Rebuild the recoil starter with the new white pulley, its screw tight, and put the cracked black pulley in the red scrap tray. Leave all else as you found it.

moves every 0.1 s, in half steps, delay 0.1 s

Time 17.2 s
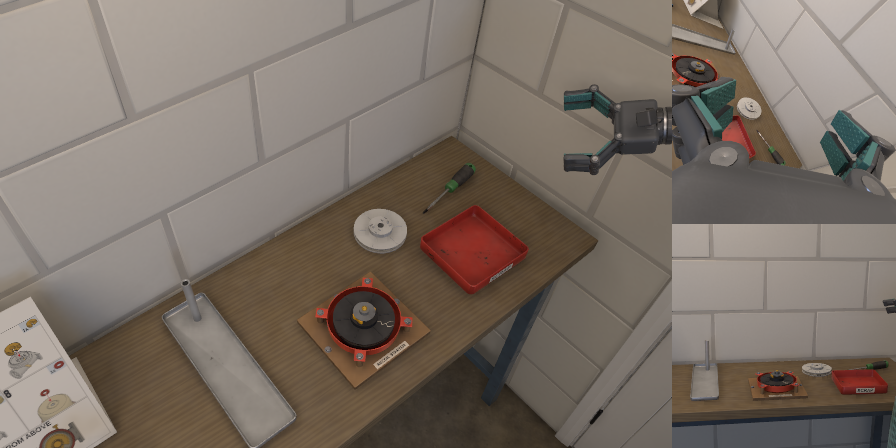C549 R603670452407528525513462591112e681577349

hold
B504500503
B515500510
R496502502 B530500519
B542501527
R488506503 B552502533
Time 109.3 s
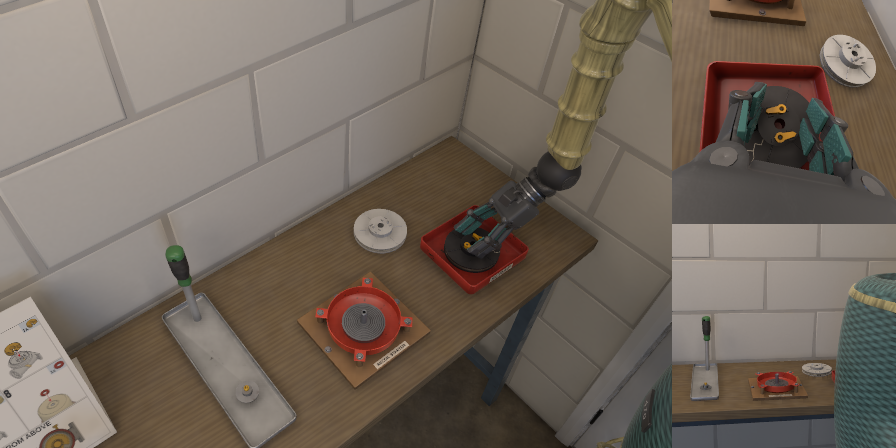C549 R576747454431570478470500595059e614588454

R499500498
hold
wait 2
R508490503
R517478508500502500500
R514466516502508499500
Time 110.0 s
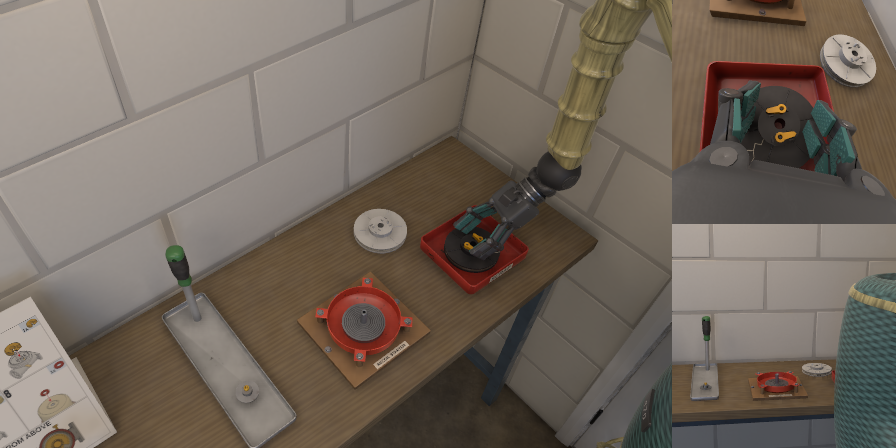C549 R576747454432570478470500595068e615587454

R499460522505514498500
R475462527508522494500e491460445
R456468528508530494500e472466436
R450476526506534493500
R455480522505534491460
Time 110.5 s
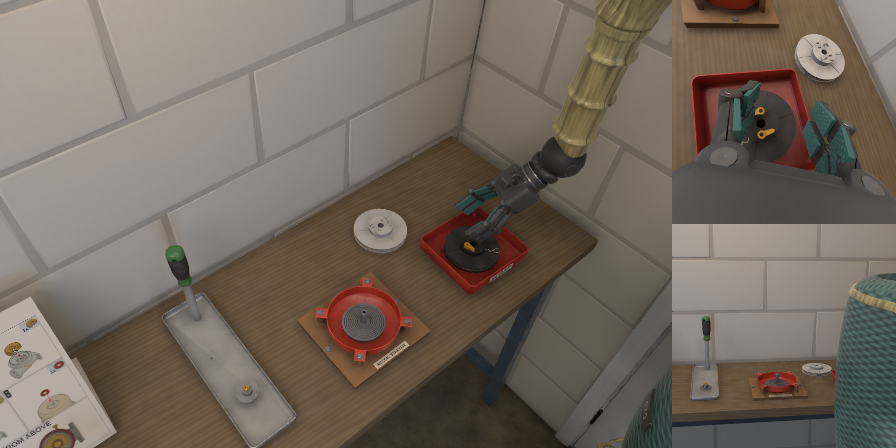C549 R573738460431572493486496599068e616578443

R464482518500536491460
R471484513498536490460
R480488509495534489474
R487492506493532488500
R496494502490532487500
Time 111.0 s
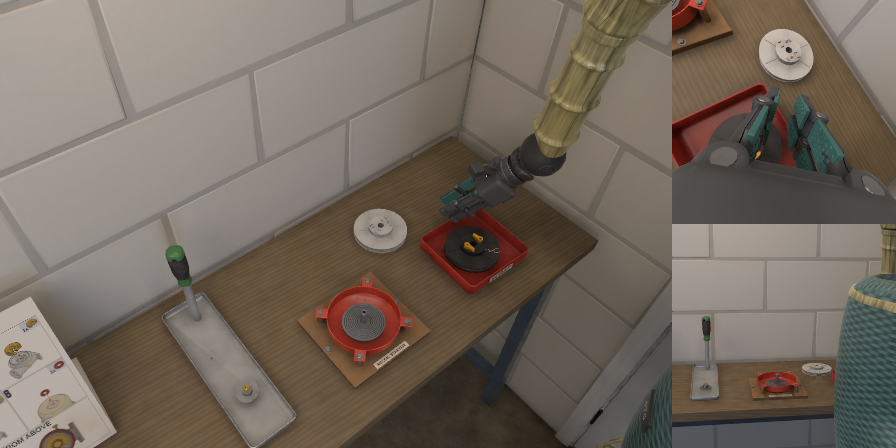C549 R564733465439578513518497598019e607572427

R502496499489532485500
R510500493488528483500
R515504489486526482500
R520506487485526480500
R526508484484526479500
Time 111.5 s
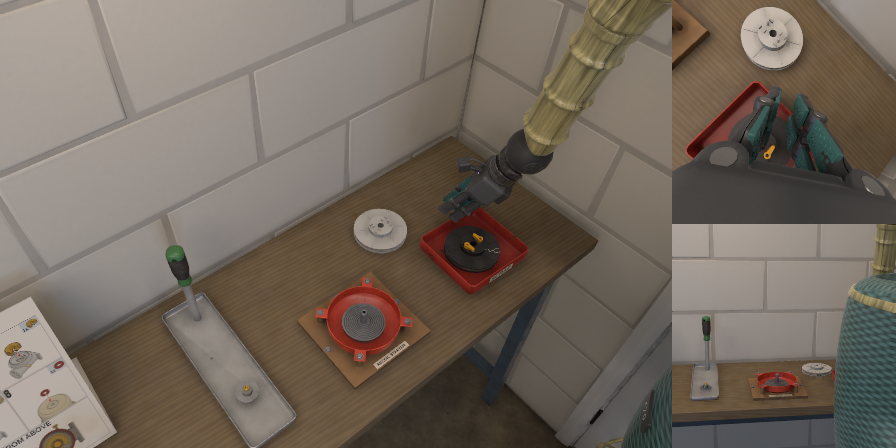C549 R565733464456588519545503589019e610568422

R531510480483524477500
R536512478481520478500
R540514476482518475500
R544514476482518475500
R543514473484516474500
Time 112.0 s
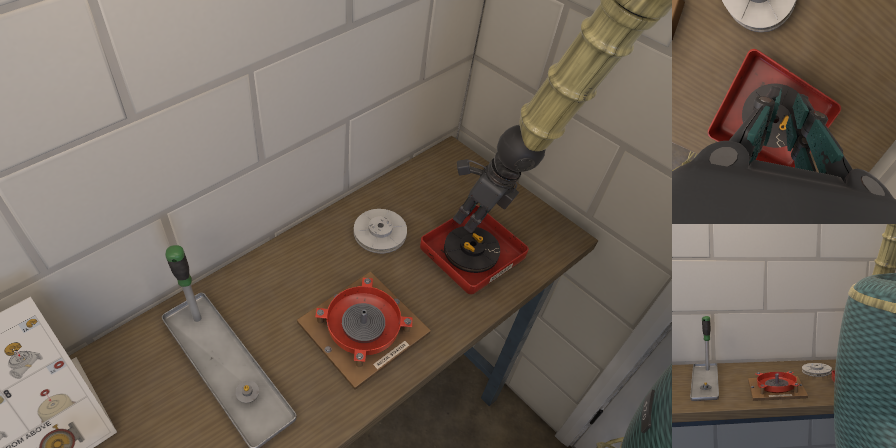C549 R574736459479597511563505577019e622568432

R541514473484514474500
R532512479487510480500e513514529
R522508486493506488500e505508515
R509502492497502493500e501504508
Re502502504
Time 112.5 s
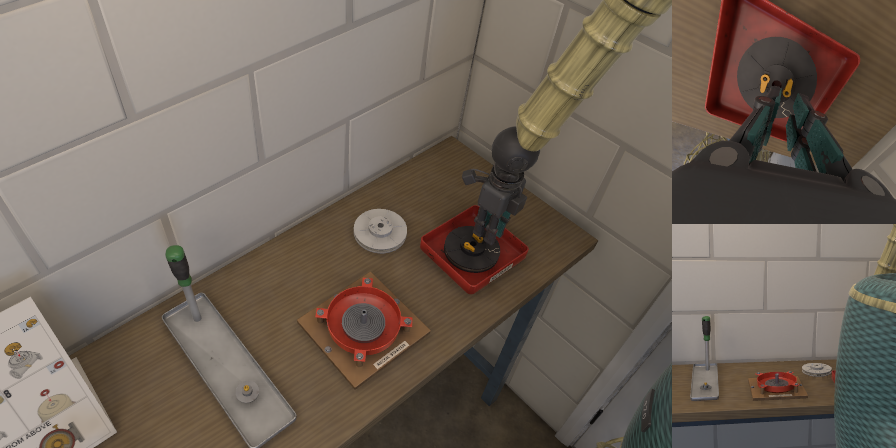C549 R583740454499600501572501569019e628571441

R499500498
hold
hold
hold
R500508500
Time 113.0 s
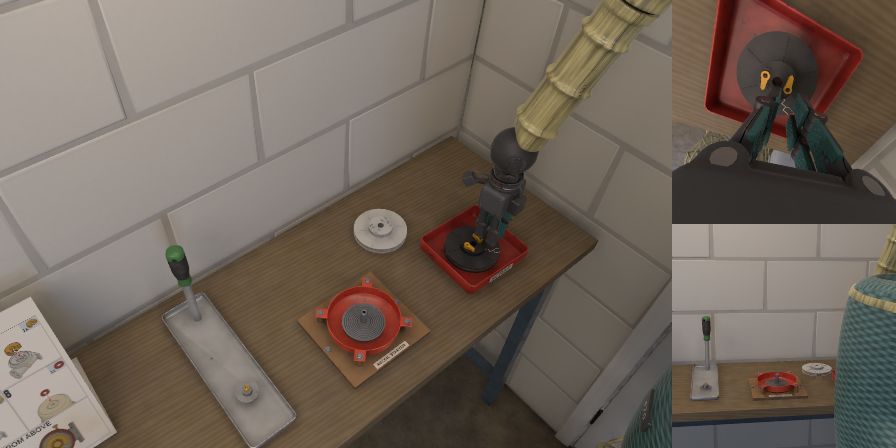C549 R584740453500600500572500569019e628571441

R500520500
R500530500
R499534498
R499526498
R499514498
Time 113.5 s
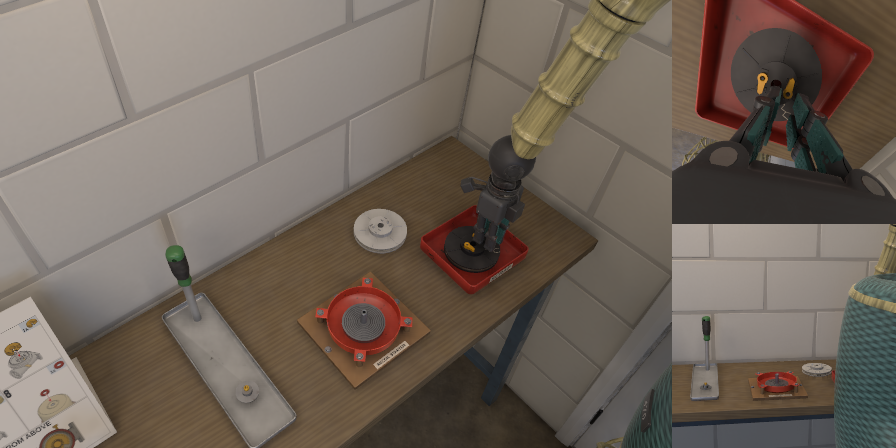C549 R584746453500600500572500569019e622574443

R500506500
hold
hold
R499498498500500500481
hold
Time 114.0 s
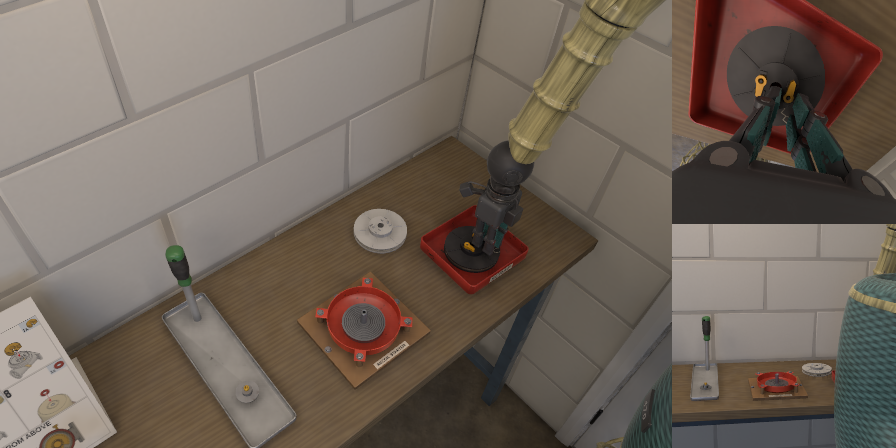C549 R584748453500600500572500569019e619576443

hold
hold
R500500500
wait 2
R500486500
R496470500
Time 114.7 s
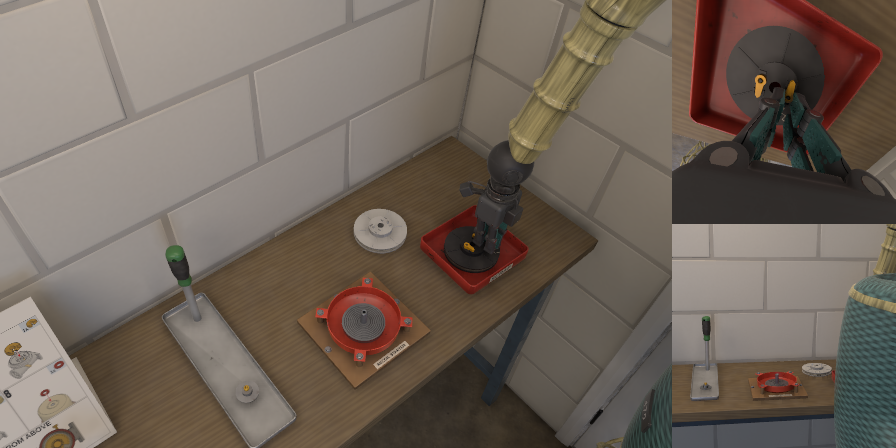C549 R584747453500600500572500569011e619576443

R477462503500502500500
R458464510e519490498
R432478519500504500500e497506508
R412494523e488526532
R404506525500504500500e475538537
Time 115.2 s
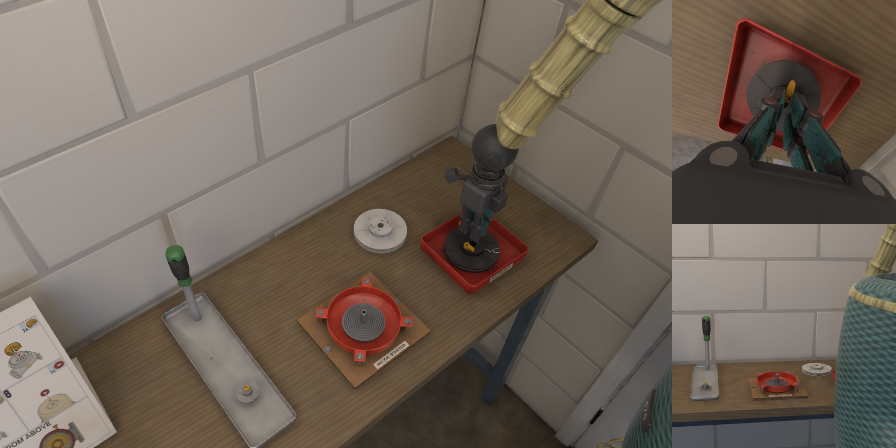C549 R572739456501600500574500567011e624573443

R402508526501506502500e461540526
R401508524e465544531
R401506524501504502500e470548537
R406508524501506502500e464546527
R412508523e458538514
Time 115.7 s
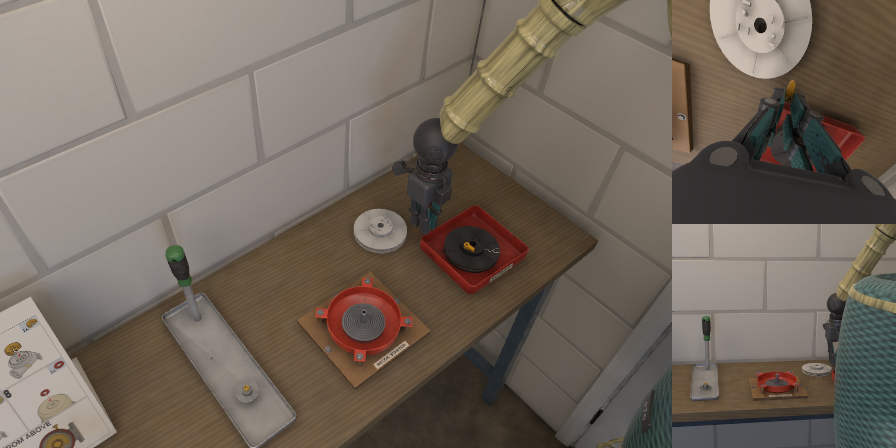C549 R546741463501600500577499564011e616585452

R433506516501502502500e466528506
R456502509501502502500e477518502
R482500504e489508500
Re497500499
R500500500
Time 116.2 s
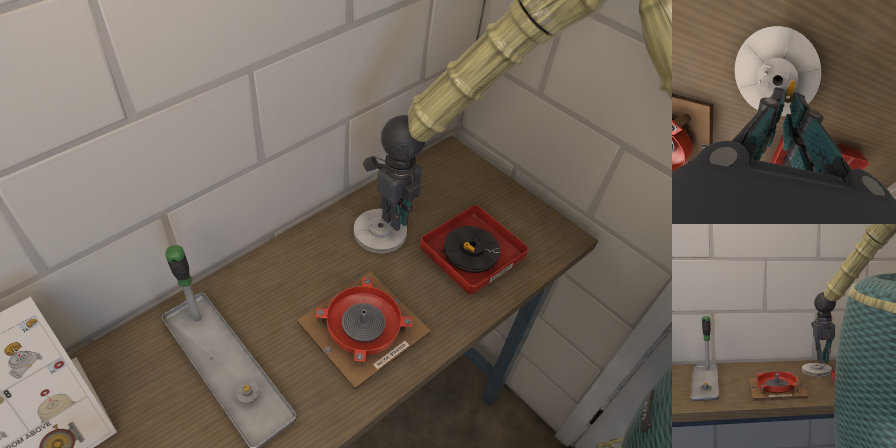C549 R533743466500600500578500562011e608592455

hold
hold
hold
R500504500500502500500
R499512503500504500500
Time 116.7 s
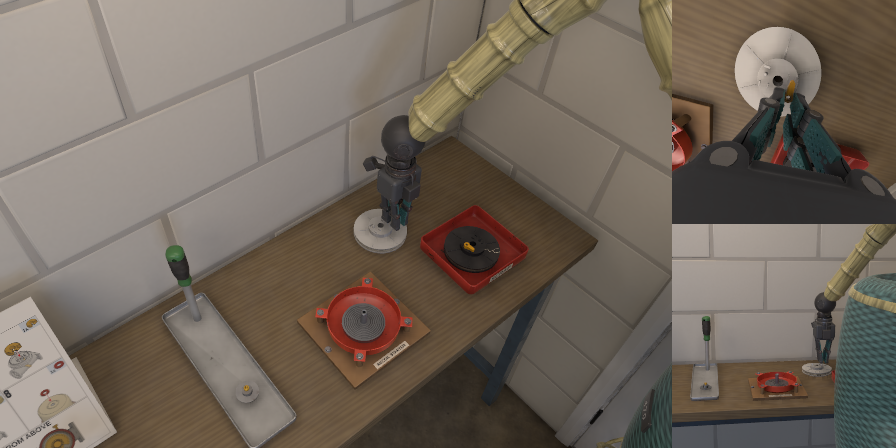C549 R533743466500600500578500562011e608592455

R497516503500504500500
R498518501500504500500
R499516498
R499512498
R500508500
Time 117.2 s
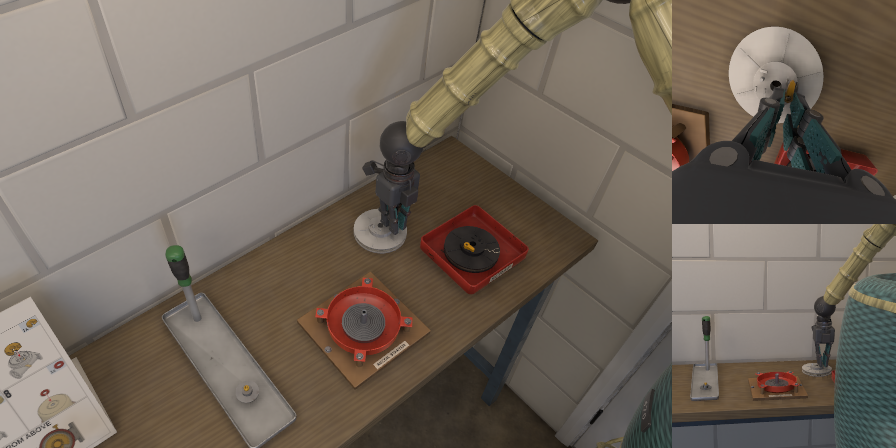C549 R533747467500600500580500560011e605594455

R500506500
R500504500
hold
hold
hold
R501500497500500500510
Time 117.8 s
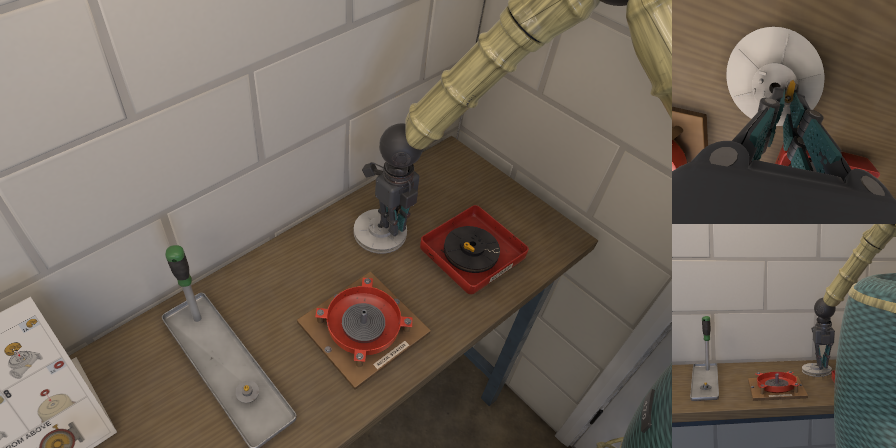C549 R533748467500600500580500560011e605595455

R501500497500500500508
hold
R500498500
hold
hold
hold
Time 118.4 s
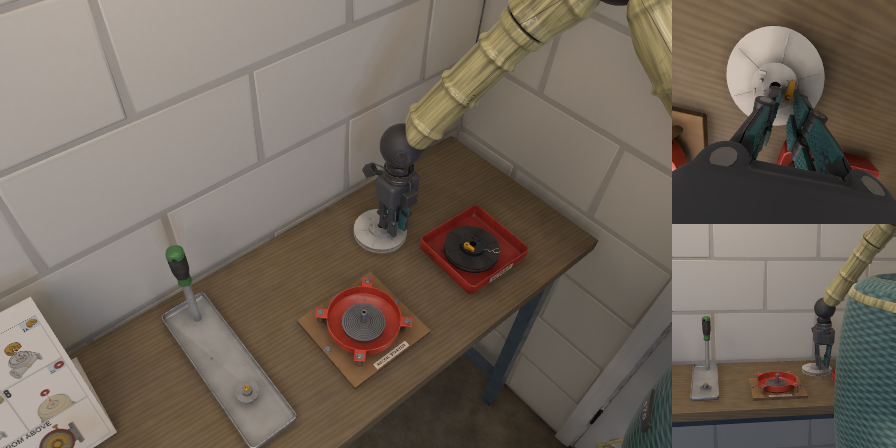C549 R533748467500600500580500560019e605595455

R499486498
R503472497
R516462493501498502500e528468490
R531458486500498504500e539458485
R553468477501498506500e545454482
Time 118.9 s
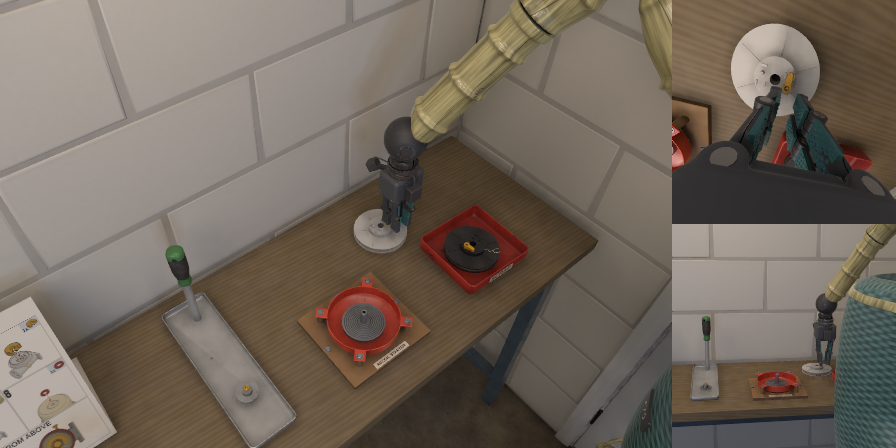C549 R535742466499600500579501561019e608592454

R572484470503496507500e547456482
R581494466502494505500e541458480
R582498464501494502500
R582500464500494500500
R583500466500492496500
